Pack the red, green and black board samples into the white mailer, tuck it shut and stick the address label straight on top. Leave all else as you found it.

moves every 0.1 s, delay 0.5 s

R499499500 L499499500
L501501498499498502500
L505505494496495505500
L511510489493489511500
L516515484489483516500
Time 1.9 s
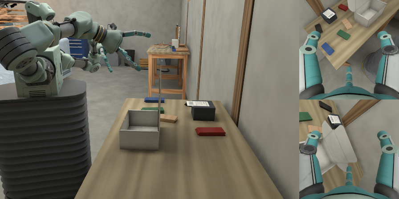C518 R486534494582546535552467421142t500418647i571541647m429541647e408520412 L446559604559559446453471417142t500582647i571459647m429459647e396578678

L520518481486477521500
L521520479484472524500
L521520479482468526500e536504474
R498498500 L520519479482466526500e535504474
L519518480481465526500e533504472
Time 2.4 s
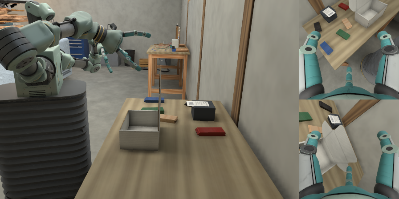C518 R486534494582546535552467421142t500418647i571541647m429541647e408520412 L448561603559561447460465415142t500582647i571459647m429459647e400579676

L518517481482464525500e529498476
L517516483482463525500e523491483
L517516483483462524500e520485488
L516516484483462523500e517481490
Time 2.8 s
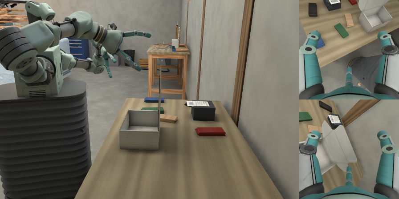C518 R487534494582546535552467421142t500418647i571541647m429541647e408520412 L455567597557567453497444417142t500582647i571459647m429459647e410580668

L516515484483461521500e516479491
L516515485483460520500e515479491
L516514485484459519500e516477490
L516515484484459519500e517478487
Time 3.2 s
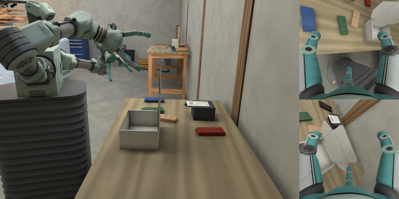C518 R487534494582546535552467421142t500418647i571541647m429541647e408520412 L461573591554574461542435437142t500582647i571459647m429459647e419578662

L516515484484458518500e517479486
L516515484485458517500e517480485
L516515485485457515500e517480482
L516515485486456514500e517478481
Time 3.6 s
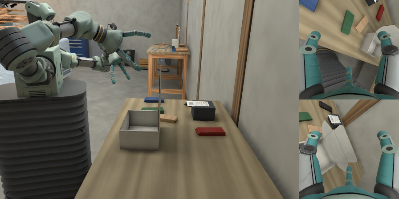C518 R486534494582546535552467421142t500418647i571541647m429541647e408520412 L466579586551580469576441473142t500582647i571459647m429459647e424571659

L516515484487456514500e518483478
L517515484487455513500e518482476
L517516483487455512500e518488474
L518517482488455510500e518488471
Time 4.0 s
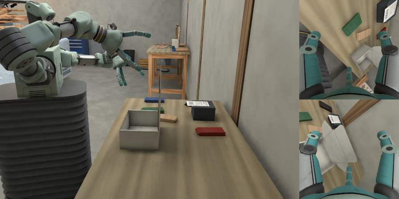C518 R486534494582546535552467421142t500418647i571541647m429541647e408520412 L472584581547585477588457519142t500582647i571459647m429459647e429564654

L519518481489455509500e518488470
L520519481490454508500e518490466
L522521480490454507500e518491464
L522524480491455506500e517493464
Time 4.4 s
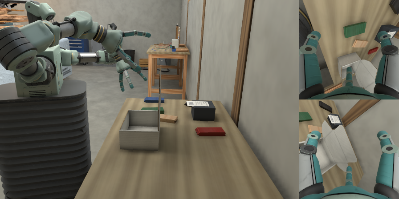C518 R486534494582546535552467421142t500418647i571541647m429541647e408520412 L477589576542589486574475563142t500582647i571459647m429459647e435559647

L522527482492459505500e514499466
L520529486494468503500e511504471
L517530491496480501500e507510480
L512524496e504511488
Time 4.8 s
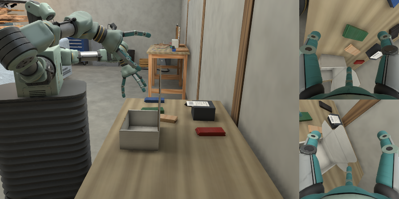C518 R486534494582546535552467421142t500418647i571541647m429541647e408520412 L483596571538593495537490592142t500582647i571459647m429459647e440555637

L506515499499497500500e502511493
Le501505497
hold
hold
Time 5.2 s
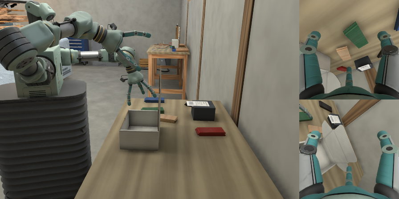C518 R487534494582546535552467421142t500418647i571541647m429541647e408520412 L490604565533594503496499600142t500582647i571459647m429459647e444555628

hold
Li498501500m502501500
L499499501i494503501m506503501
Li479512506m521512506
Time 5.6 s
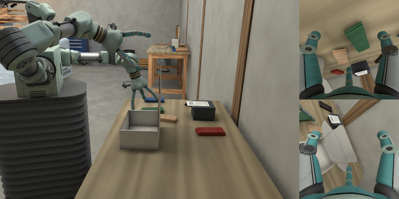C518 R487534494582546535552467421142t500418647i571541647m429541647e408520412 L493609564533594503491500600142t500582647i571459647m429459647e445557627

Li479512505m521512505
Li479512504m521512504
Li479512501m521512501
Li479512499m521512499
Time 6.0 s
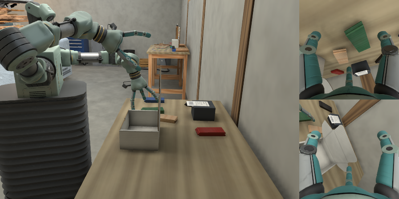C518 R486534494582546535552467421142t500418647i571541647m429541647e408520412 L493609564533594503491500600142t500582647i568460647m432460647e445557627

Li479512497m521512497
Li481511497m519511497
Li484510497m516510497
Lt500502500i486508497m514508497
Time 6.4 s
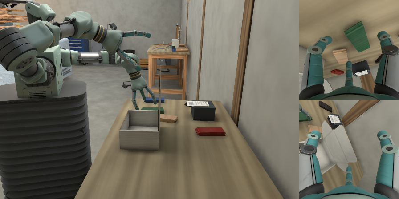C518 R486534494582546535552467421142t500418647i571541647m429541647e408520412 L493609564533594503491500600106t500582647i543475652m457475652e445557627

Lt500503499
Li495503498m505503498
hold
hold
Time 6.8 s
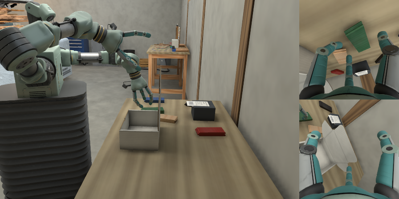C518 R486534494582546535552467421142t500418647i571541647m429541647e408520412 L493609564533594503491500600069t500582647i519489649m480489649e445557627

hold
hold
L498498501
L498497501
hold
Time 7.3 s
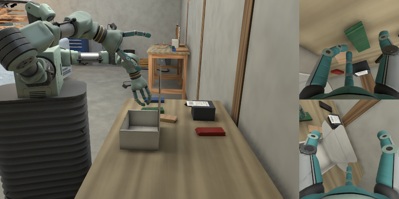C518 R486534494582546535552467421142t500418647i571541647m429541647e408520412 L493609564533594503491500600057t500585646i511494647m489494647e445557627

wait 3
L501508501t500502500
L504517502
L507525502t500502499
L509527502
L508526501e500512496
L507523501e501509494
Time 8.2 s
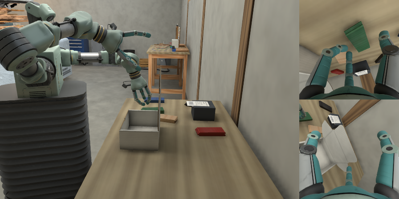C518 R486534494582546535552467421142t500418647i571541647m429541647e408520412 L493609564533594503491500600057t500585646i511494647m489494647e444557627

L505516501
hold
hold
hold
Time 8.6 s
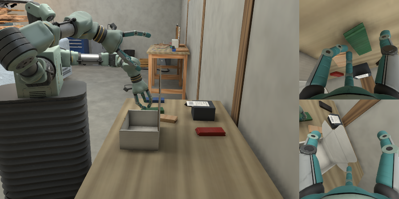C518 R487534494582546535552467421142t500418647i571541647m429541647e408520412 L495616565533594503491500600059t500588645i511494647m489494647e444562626

hold
Lt500499500
Lt500491504
Lt500486506
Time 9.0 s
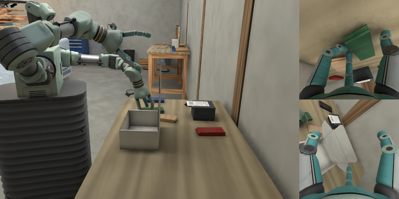C518 R486534494582546535552467421142t500418647i571541647m429541647e408520412 L497622565533594503491500600059t500588645i511494647m489494647e444564625

Lt500486505
Lt500485504
Lt500485504
Lt500486503
Lt500485502
Lt500484502i499502500m501501500
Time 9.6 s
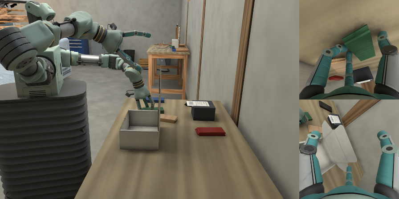C518 R486534494582546535552467421142t500418647i571541647m429541647e408520412 L497622565533594503491500600054t500580648i511494647m489494647e444564625

Lt500484501i499504499m501503499
Lt500485500i499508498m502507498
Li497509497m503509497
Lt500486500i496510496m504510496
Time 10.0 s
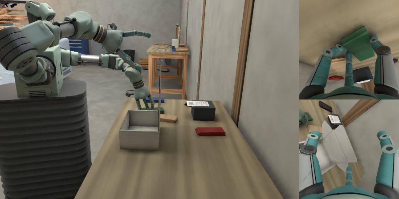C518 R486534494582546535552467421142t500418647i571541647m429541647e408520412 L497622565533594503491500600043t500563653i511492647m489493647e444564625

Lt500483500i495510496
L498497501
L498489501
L498479501
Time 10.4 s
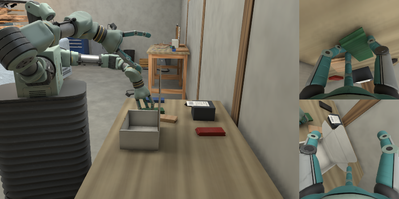C518 R486534494582546535552467421142t500418647i571541647m429541647e408520412 L497622565533594503491500600042t500558653i510490648m489490648e444563625

L497464502
L493454505
L482449512
L470451519
L459456526
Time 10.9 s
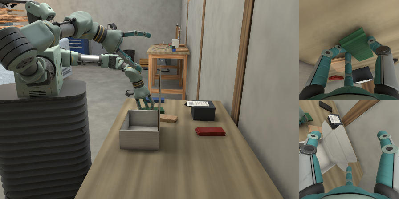C518 R487534494582546535552467421142t500418647i571541647m429541647e408520412 L497620565533594503491500600041t500558653i510490647m490491647e445562626

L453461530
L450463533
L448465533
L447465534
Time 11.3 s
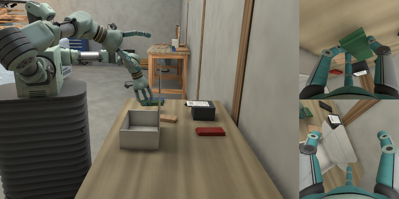C518 R487534494582546535552467421142t500418647i571541647m429541647e408520412 L493606567533594503491500600041t500558653i510490647m490491647e444553630

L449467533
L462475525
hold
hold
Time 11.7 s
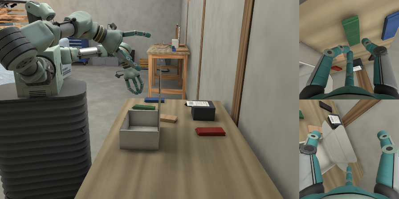C518 R486534494582546535552467421142t500418647i571541647m429541647e408520412 L481596575533594503491500600023t500543653i507498644m492499644e439547639

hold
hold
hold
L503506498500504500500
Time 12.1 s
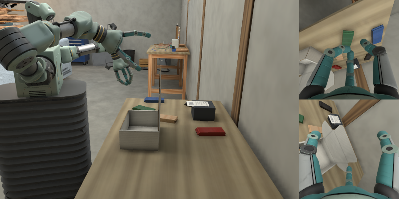C518 R486534494582546535552467421142t500418647i571541647m429541647e408520412 L466586585534594503491500600021t500541653i506500644m492500644e432540650

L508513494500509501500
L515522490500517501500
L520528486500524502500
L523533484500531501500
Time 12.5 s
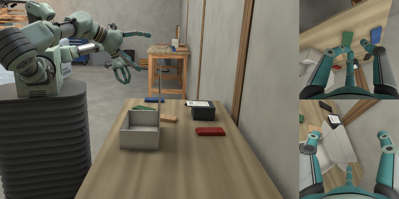C518 R487534494582546535552467421142t500418647i571541647m429541647e408520412 L465586585533594503491500600021t500541653i506500644m492500644e431539651

L524536483500536501500
L524536483499536499500
L523533484499533499500
L520529486499526498500
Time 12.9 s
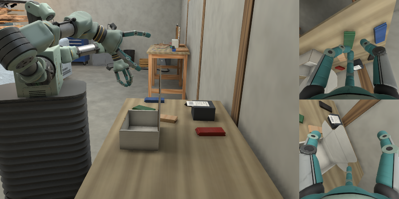C518 R486534494582546535552467421142t500418647i571541647m429541647e408520412 L468590583532595500501500600021t500541653i506500644m492500644e431541651

L517524489499519498500
L510516493499512499500
L505507496
hold
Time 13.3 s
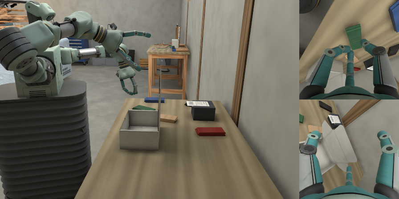C518 R487534494582546535552467421142t500418647i571541647m429541647e408520412 L477602577528595487541500591021t500541653i506500644m492500644e434552649

hold
hold
L499499501t500504498i504495502m498494502
Lt500502498
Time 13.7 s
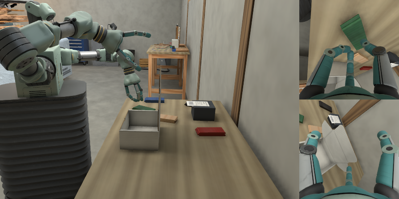C518 R487534494582546535552467421142t500418647i571541647m429541647e408520412 L481609574526595482556500583021t500541653i506500644m492500644e435557648

Lt500513500m498495502
Lt500513499
Lt500513499
Lt500513499i500499501
Lt500512498
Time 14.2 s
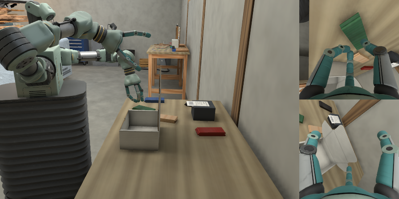C518 R486534494582546535552467421142t500418647i571541647m429541647e408520412 L481609573526595481557500583024t500543652i508497645m492497645e435557647

Lt500511498
Lt500509498
hold
Lt500504500
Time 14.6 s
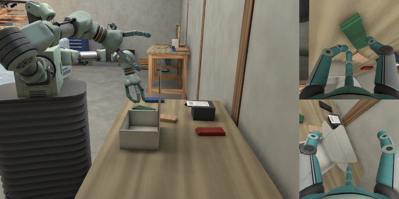C518 R486534494582546535552467421142t500418647i571541647m429541647e408520412 L482609574526595481556500583039t500559651i510495646m490494646e435557647

Lt500503500
Lt500504500
Lt500505499
L499500500t500506499
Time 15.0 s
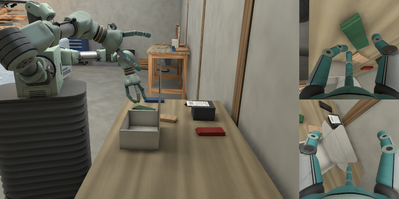C518 R486534494582546535552467421142t500418647i571541647m429541647e408520412 L482609574526595481556500583047t500571649i510494647m490494646e435557647

L501508499t500506498
L504517497t500506498
L506525496t500507498
L507528495t500505498
L507527495t500502499
L506523496t500499500
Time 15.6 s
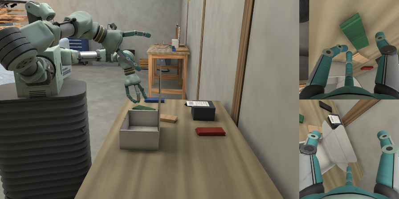C518 R486534494582546535552467421142t500418647i571541647m429541647e408520412 L482609574526595481556500583052t500579648i510494647m490494646e435557647

L503516497500500499500t500500499
hold
Lt500501500
L499499500
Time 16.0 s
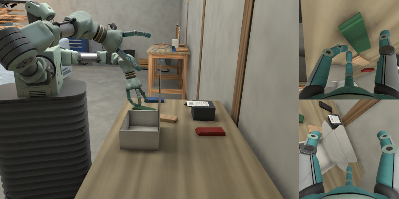C518 R487534494582546535552467421142t500418647i571541647m429541647e408520412 L484617572526595481556501583058t500588645i510494647m490494646e436563645

hold
hold
Lt500502498
Lt500490504
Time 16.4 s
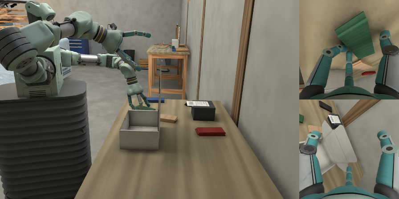C518 R487534494582546535552467421142t500418647i571541647m429541647e408520412 L485622571527595482556500583058t500587645i510494647m490494646e436566644

Lt500486506
Lt500486506
Lt500485505
L499499501
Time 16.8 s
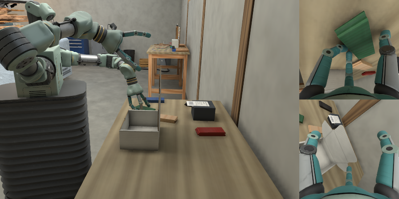C518 R486534494582546535552467421142t500418647i571541647m429541647e408520412 L485622571527595482556500583058t500588645i510494647m490494646e436566644

Lt500492502
Lt500495501
Lt500496500
Li500502499m499501501
